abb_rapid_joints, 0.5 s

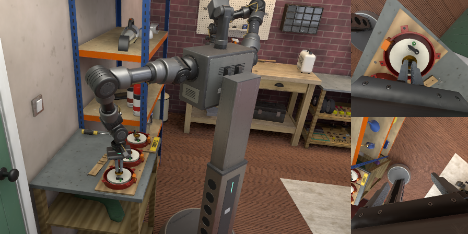R joints -29 137 39 127 -64 31 162, 411 -343 452, 0 0 -100, 0 -100 0, 110. L joints 26 97 -98 123 -21 -25 -104, 126 535 78, 0 0 -100, 38 93 0, 9. Torso joints 922. Base. Camera -910 1109 949, 67 -60 -44, -63 -77 7
T_ROB_R: MoveAbsJ [-29.1,137.1,39.4,126.7,-63.6,30.9,161.9], vmax, fine, tool0;
T_ROB_R: g_MoveTo 110.0;
T_ROB_L: MoveAbsJ [26.1,96.8,-97.7,122.5,-20.7,-24.8,-104.2], vmax, fine, tool0;
T_ROB_L: g_MoveTo 9.2;
Set_torso [921.9];
Set_base [0.0,0.0,0.0];

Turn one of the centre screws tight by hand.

T_ROB_L: MoveAbsJ [23.0,96.7,-95.3,122.6,-19.6,-25.1,-163.6], vmax, fine, tool0;
T_ROB_L: g_MoveTo 6.4;
Set_base [-0.1,0.0,0.0];
